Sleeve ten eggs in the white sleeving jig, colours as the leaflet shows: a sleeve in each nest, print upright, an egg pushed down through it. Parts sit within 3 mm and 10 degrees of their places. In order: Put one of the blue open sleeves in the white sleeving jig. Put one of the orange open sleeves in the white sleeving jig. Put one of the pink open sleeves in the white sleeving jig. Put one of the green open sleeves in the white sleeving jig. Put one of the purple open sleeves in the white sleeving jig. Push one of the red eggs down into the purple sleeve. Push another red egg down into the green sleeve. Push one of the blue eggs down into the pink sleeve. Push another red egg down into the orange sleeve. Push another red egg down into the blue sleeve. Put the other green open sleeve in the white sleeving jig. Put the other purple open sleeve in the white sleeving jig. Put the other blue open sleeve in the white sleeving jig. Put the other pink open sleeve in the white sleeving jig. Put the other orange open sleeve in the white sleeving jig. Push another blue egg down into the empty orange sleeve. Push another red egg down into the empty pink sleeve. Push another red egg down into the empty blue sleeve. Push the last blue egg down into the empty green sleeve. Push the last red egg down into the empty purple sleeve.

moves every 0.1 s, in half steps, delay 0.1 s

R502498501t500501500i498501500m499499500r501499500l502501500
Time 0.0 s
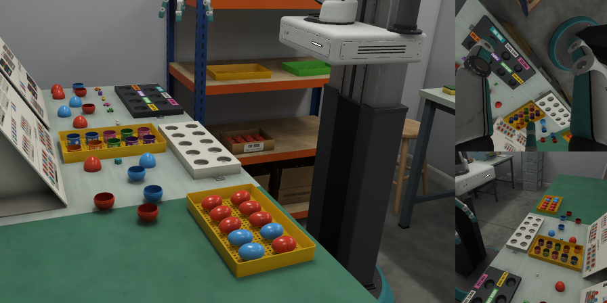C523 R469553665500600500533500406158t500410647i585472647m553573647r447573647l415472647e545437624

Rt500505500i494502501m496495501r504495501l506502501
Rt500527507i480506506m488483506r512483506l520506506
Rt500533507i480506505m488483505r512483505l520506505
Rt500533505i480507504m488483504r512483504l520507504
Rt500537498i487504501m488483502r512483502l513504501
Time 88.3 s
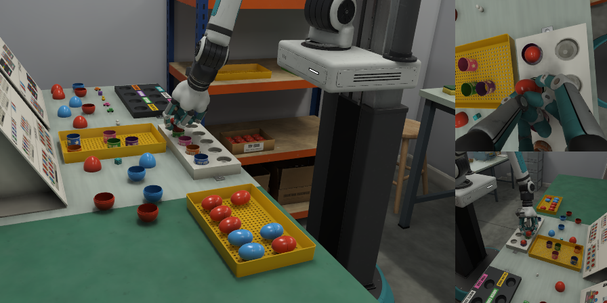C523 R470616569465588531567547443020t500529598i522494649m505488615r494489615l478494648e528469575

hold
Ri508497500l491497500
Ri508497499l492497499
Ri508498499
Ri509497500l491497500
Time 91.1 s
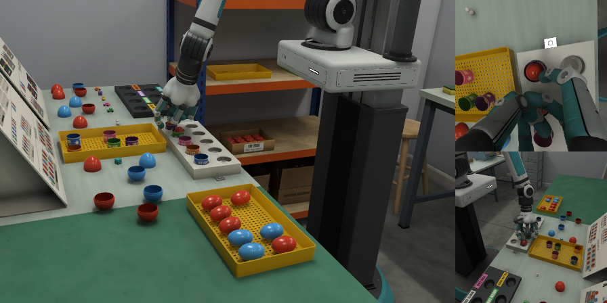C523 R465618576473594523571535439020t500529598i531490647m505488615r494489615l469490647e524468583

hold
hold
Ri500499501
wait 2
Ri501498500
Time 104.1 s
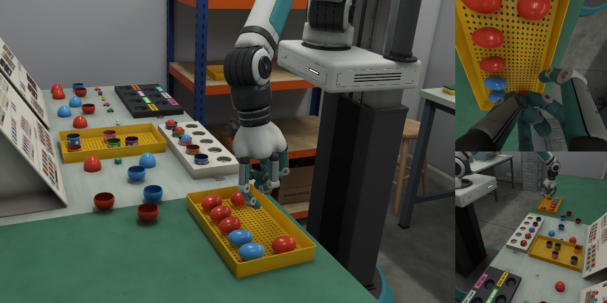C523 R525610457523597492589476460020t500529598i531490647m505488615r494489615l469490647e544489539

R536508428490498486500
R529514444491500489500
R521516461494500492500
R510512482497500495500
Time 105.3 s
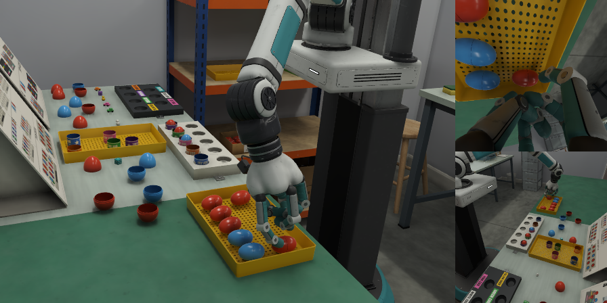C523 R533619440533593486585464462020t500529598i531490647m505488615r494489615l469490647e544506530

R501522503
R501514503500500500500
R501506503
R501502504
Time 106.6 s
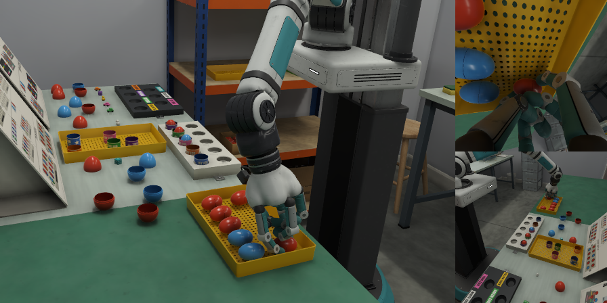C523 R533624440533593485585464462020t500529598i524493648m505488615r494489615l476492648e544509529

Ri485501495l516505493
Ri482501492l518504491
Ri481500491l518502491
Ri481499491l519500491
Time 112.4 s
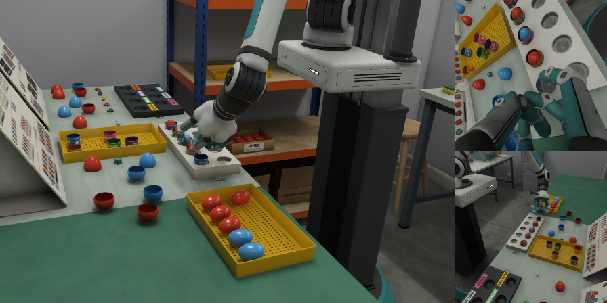C523 R487610520461577550532562428020t500529598i531490647m505488615r494489615l469490647e541482546

R516498438474524496500
R515498440474524496500
R515496440476524496500
R515496440477526494500
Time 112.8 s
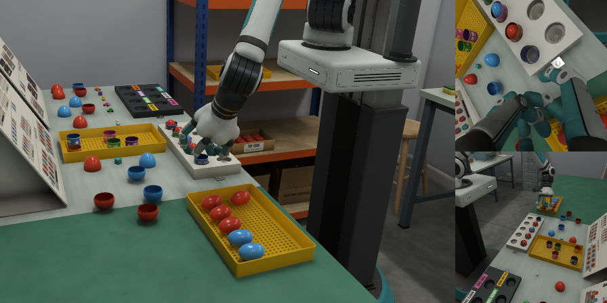C523 R490610506472587541519546413020t500529598i531490647m505488615r494489615l469490647e542483545

R515498440477526493500
R515500442479526493500
R515500440479526493500
R516500438480528491500
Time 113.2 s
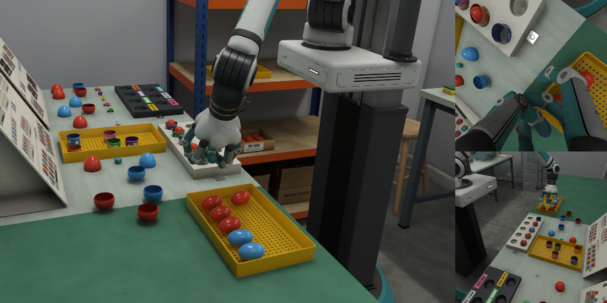C523 R494611492483594531502532405020t500529598i531490647m505488615r494489615l469490647e541486543

R517500436480528489500
R518502432480526489500
R518504432482526490500
R517506434484524491500
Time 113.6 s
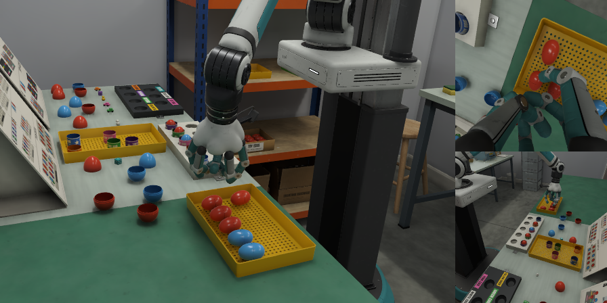C523 R498612477495598519484519403020t500529598i531490647m505488615r494489615l469490647e540491540

R514512446488520492500
R511516459492514493500
R507512479495508496500
hold
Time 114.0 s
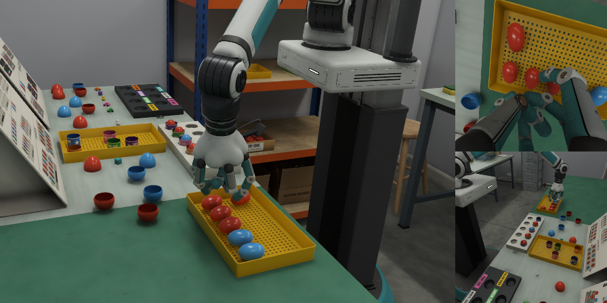C523 R501615465503599513472513405020t500529598i531490647m505488614r494489615l469490647e538499536

hold
hold
R501508503498500499500
R499522502498502499500
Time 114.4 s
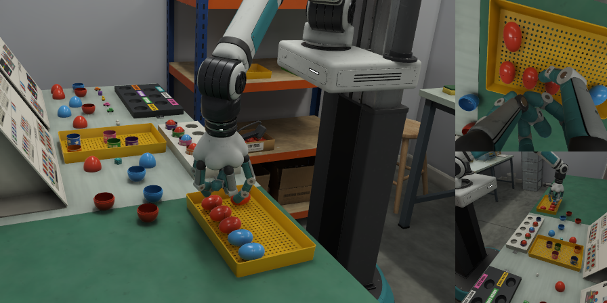C523 R501615465503599512471512405020t500529598i531490647m505488615r494489615l469490647e538500536

R499530504
R501530504
R501526503
R501520503
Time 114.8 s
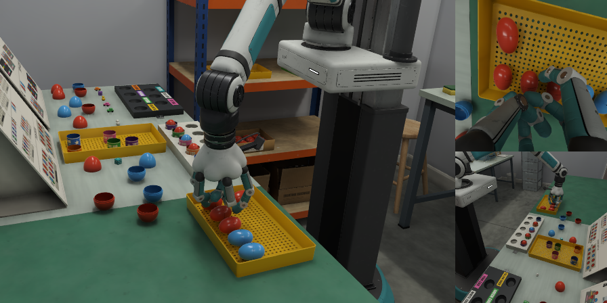C523 R501622465504599512470512405020t500529598i531490647m505488614r494489615l469490647e537503534

R501514503
R501508503
hold
hold
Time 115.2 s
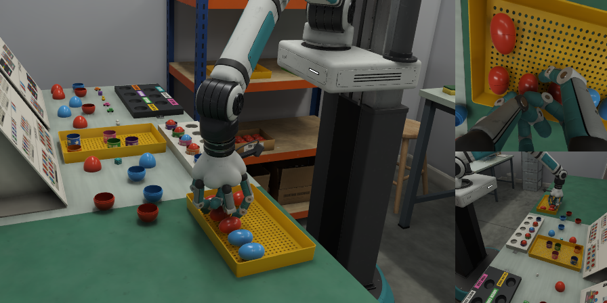C523 R501625465504599511470512405020t500529598i531490647m505488615r494489615l469490647e537505533

hold
Ri491503500l509503501
hold
Ri490503500l510503500
Ri493502499l507502499
Ri492503498l509503497
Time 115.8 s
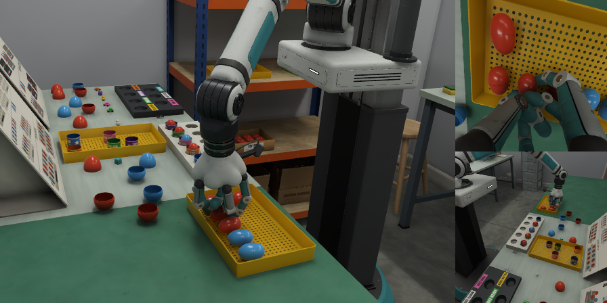C523 R501625465504599511470512405020t500529598i524492648m505488614r494489615l475492648e537505533

Ri488504496l513503495
Ri485504494l516503493
Ri483503493l518502492
Ri481502491l519500491
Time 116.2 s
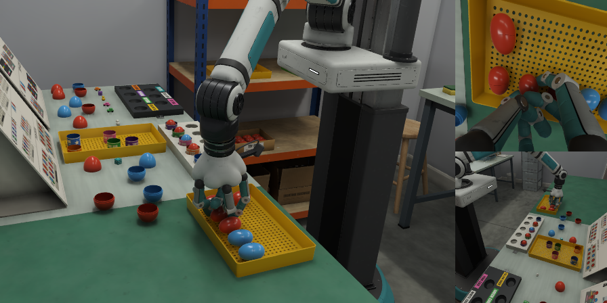C523 R501625465504599511470512405020t500529598i524494649m505488615r494489615l477495648e537505533

Ri481500491l519499491
hold
hold
R501480503
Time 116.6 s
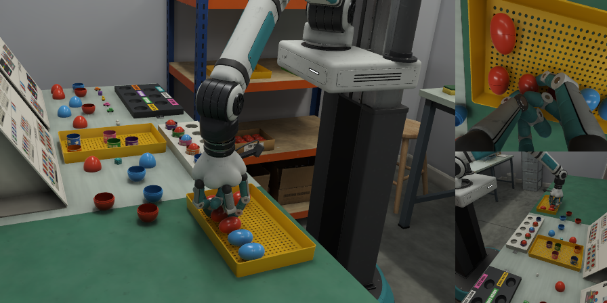C523 R501625465504599511470512405020t500529598i523493649m505488614r494489615l478494648e537506533

R501460504498500499500
R498444514492496498500
R495442528489492494500
R491452548482486490500
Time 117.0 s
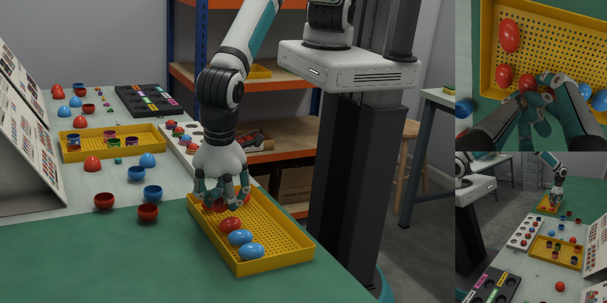C523 R500618466504600509472510405020t500529598i523492649m505488615r494489615l478494648e537499536

R488468561475482488500
R485480565472480489500
R486486563471480491500
R489490560471480491500
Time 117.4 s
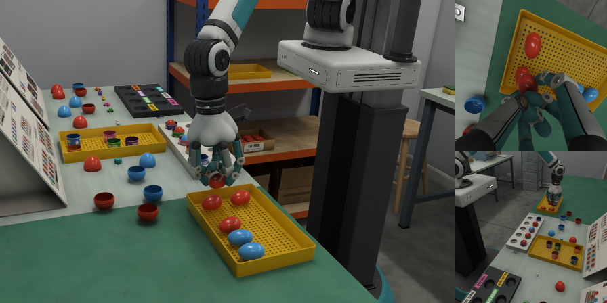C523 R498611477512599493484495401020t500529598i523491649m505488615r494489615l478494648e535485548

R490490556471480491500
R490492551471480493500
R490494551473480493500
R490494551472482495500
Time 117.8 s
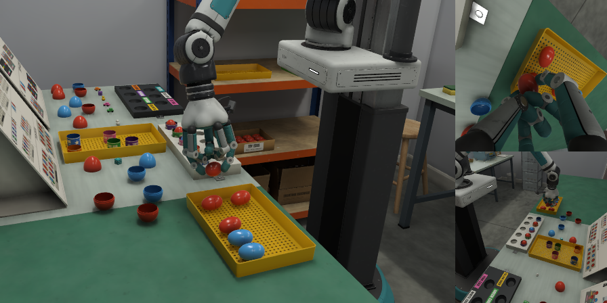C523 R496609488520594474498474403020t500529598i523491649m505488615r494489615l478494648e531477558

R490494549472482495500
R490494551470482496500
R489496553467482498500
R488496555466484500500
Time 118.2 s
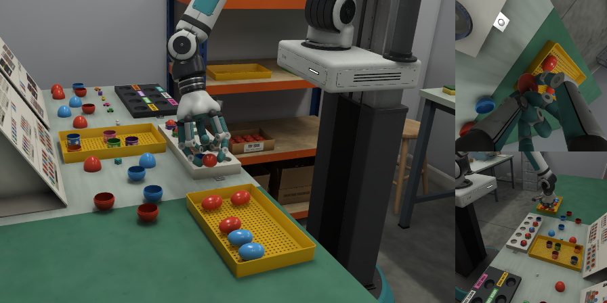C523 R493608498528586458509454412020t500529598i523491649m505488615r494489615l478494648e526475566

R488496557466484500500
R487498559466484500500
R489500560466484500500
R489500560468486502500
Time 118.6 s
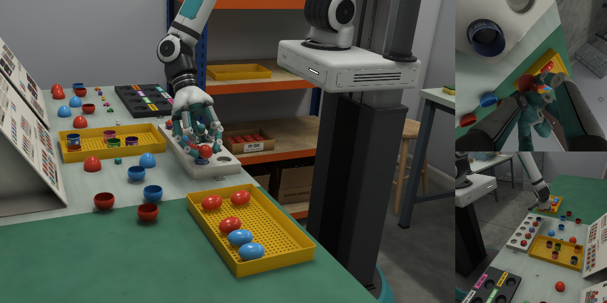C523 R491607510534573442518434427020t500529598i523491649m505488614r494489615l478494648e518477575

R487502559470488503500
R489506553474490502500
R492512544480492502500
R495520528487494502500
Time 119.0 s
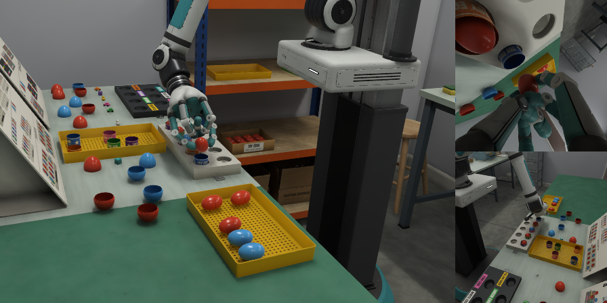C523 R488608522539560430525420446020t500529598i523491649m505488615r494489615l478494648e510481583

R499524515
R501522504
R501518503
hold
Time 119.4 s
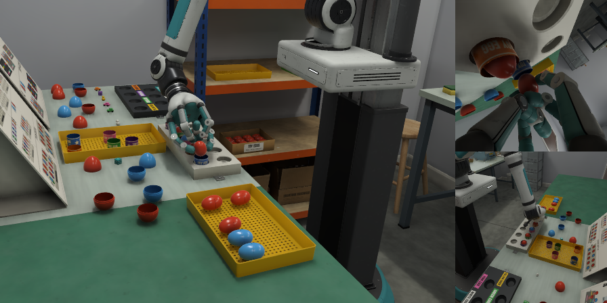C523 R487613525541556428527417451020t500529598i523491649m505488614r494489615l478494648e505487585

hold
hold
hold
Ri510497500l491497499
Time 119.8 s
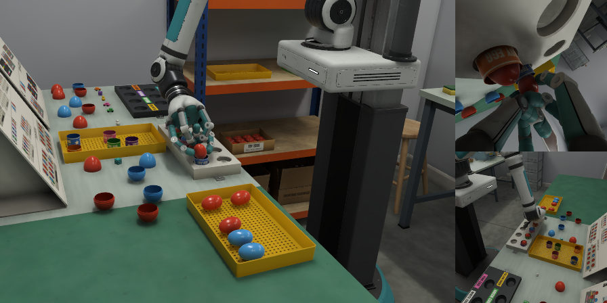C523 R487614525541556428527417451020t500529598i523491649m505488615r494489615l478494648e504488585

Ri508497499l492497499
Ri508497499
Ri506498499l491497500
Ri502500499l496498500
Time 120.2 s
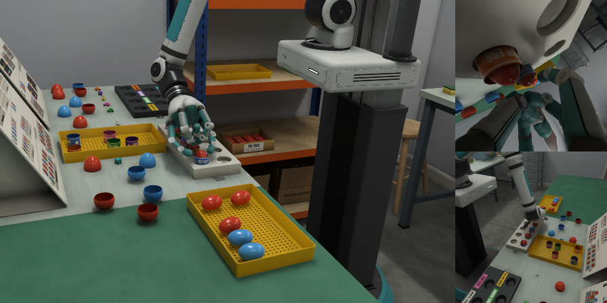C523 R487614525541556428527417451020t500529598i530489648m505488614r494489615l471492647e504488585

Ri500501500l499499500
Ri499502500
Rl501500500
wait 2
R494484504501498504500
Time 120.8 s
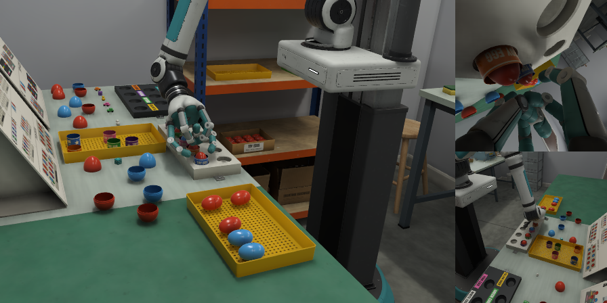C523 R487614525541556428527417451020t500529598i531490647m505488615r494489615l469490647e504488585

R484470510505498510500
R464470520512496516500
R447478527516492522500
R438486530521490526500
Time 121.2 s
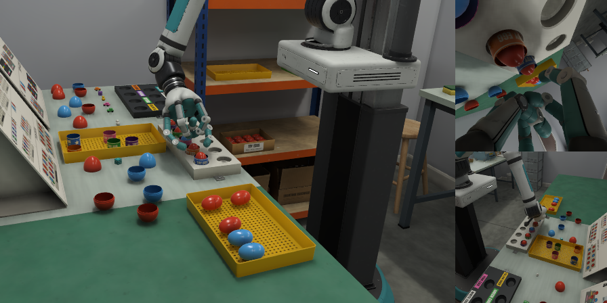C523 R483610527538562431534421448020t500529598i531490647m505488614r494489615l469490647e508483586

R440490529523488526500
R443492526522488528500
R448496525522488528500
R448496525523486526500
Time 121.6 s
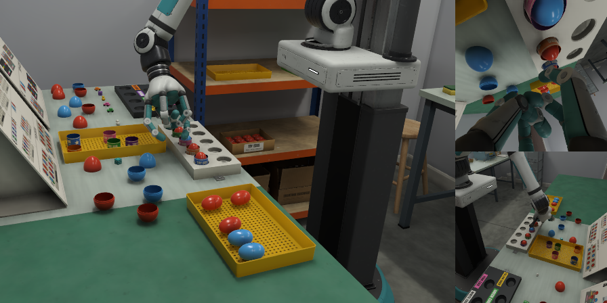C523 R469608534529578445552439441020t500529598i531490647m505488615r494489615l469490647e511479587

R450498526524486524500
R450500524525486525500
R450500524525486525500
R450500524526486523500
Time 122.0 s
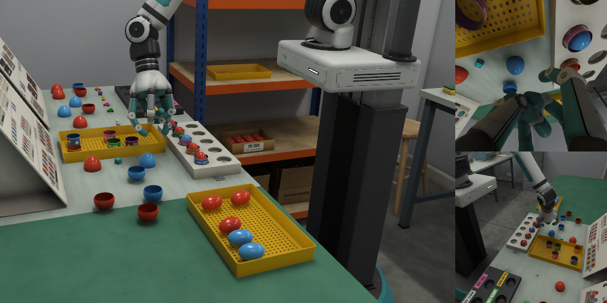C523 R458609539518591462568461438020t500529598i531490647m505488614r494489615l469490647e512477586

R448500525527486521500
R445502526527484521500
R445504526527484521500
R443508528527484521500
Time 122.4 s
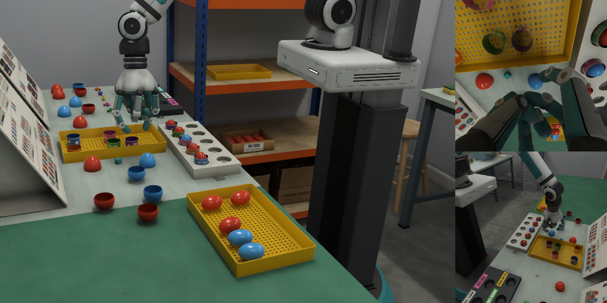C523 R445609545505598482580485442020t500529598i531490647m505488615r494489615l469490647e512479583

R442510530527486519500
R450516526525488514500
R460518521517490512500
R479512512510494508500
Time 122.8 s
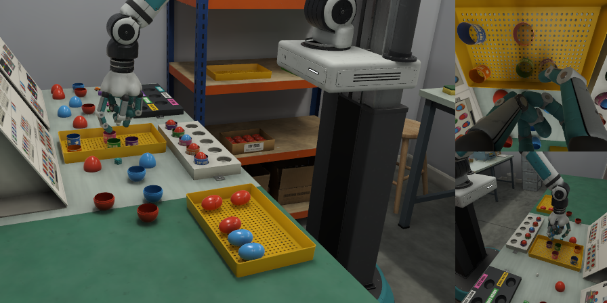C523 R432612551493600501586507450020t500529598i531490647m505488614r494489615l469490647e509484580

hold
R501498503
hold
R501502503
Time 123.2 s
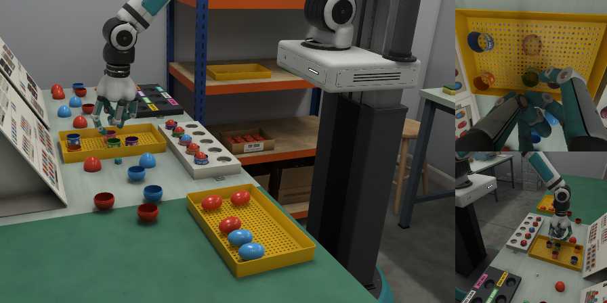C523 R429614552490599505587512453020t500529598i531490647m505488615r494489615l469490647e508486579

R503512503
R505522504500502500500
R503530503
R504532501
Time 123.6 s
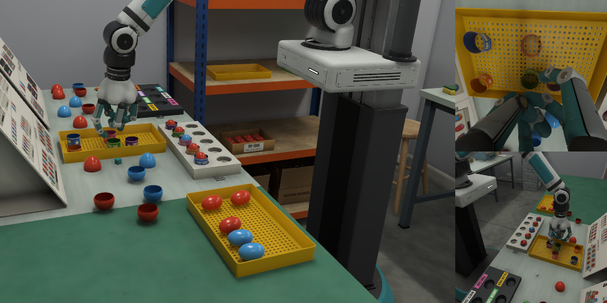C523 R430616553490599506587512452020t500529598i531490647m505488614r494489615l469490647e507487579

R502530501
R501524503
R501514503
R501506503
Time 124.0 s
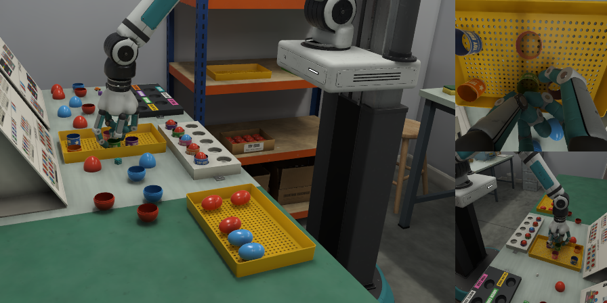C523 R430623552490599506587512452020t500529598i531490647m505488614r494489615l469490647e505491578

R501502503
hold
hold
Ri490503499l509503500
hold
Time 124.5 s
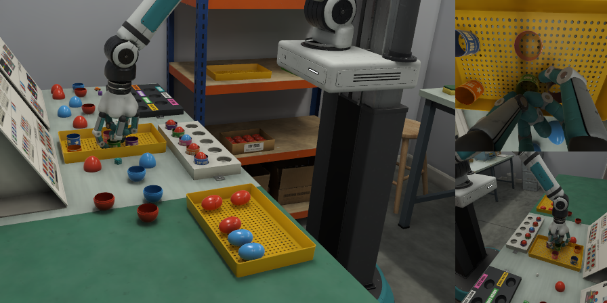C523 R430624552490599506587512452020t500529598i531490647m505488614r494489615l469490647e504492578

Rl509502500
Ri496501500
Ri494502500l507501499
Ri492502499l510502498
Ri489502497l512502496
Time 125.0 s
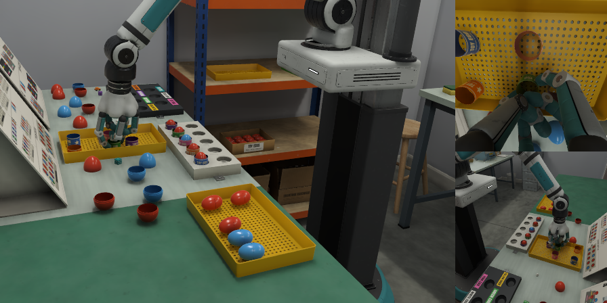C523 R430624552490599506587512452020t500529598i524493648m505488615r494489615l476493648e504492578

Ri488502495l514502494
Ri487502493l515502492
Ri487501494l515501493
hold
hold
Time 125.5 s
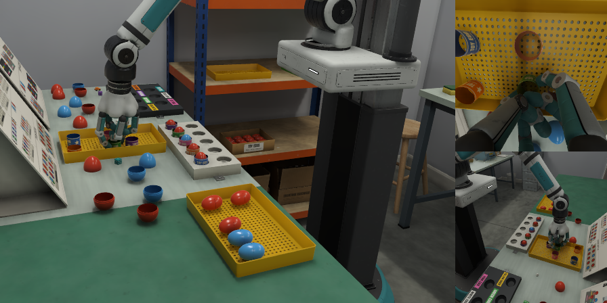C523 R430624552490599506587512452020t500529598i524493648m505488614r494489615l477494647e504492578

R501482503
R501460503
R506440502501500503500
R515428499501502503500
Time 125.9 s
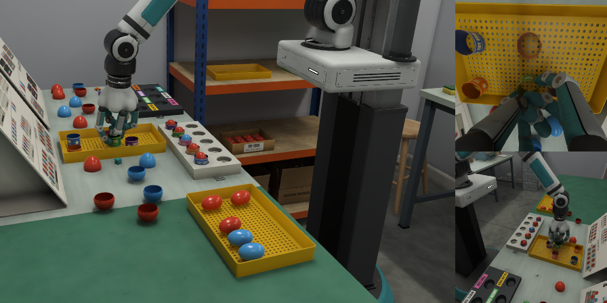C523 R430619553490599506587512452020t500529598i524493648m505488615r494489615l477493647e506489578

R540430488503504503500
R567442482505504504500
R588462476506504506500
R597482473506506508500
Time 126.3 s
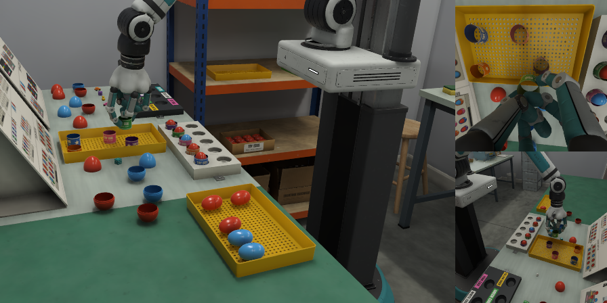C523 R440606549486599509585516450020t500529598i524493648m505488614r494489615l477493647e515477579

R602494472506508508500
R602496472504508506500
R602494472504506506500
R602494472506506508500
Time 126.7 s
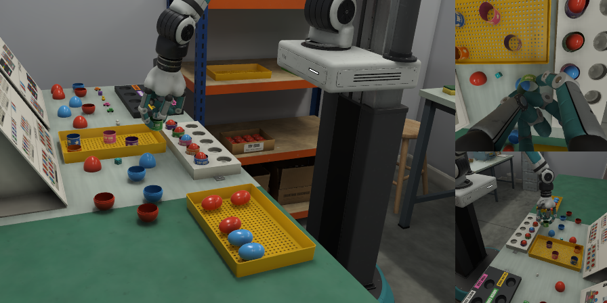C523 R462604543481597514581523446020t500529598i524493648m505488614r494489615l477493647e528468575

R602496472506506508500
R602496472506508508500
R600496471506508506500
R599498473504506506500
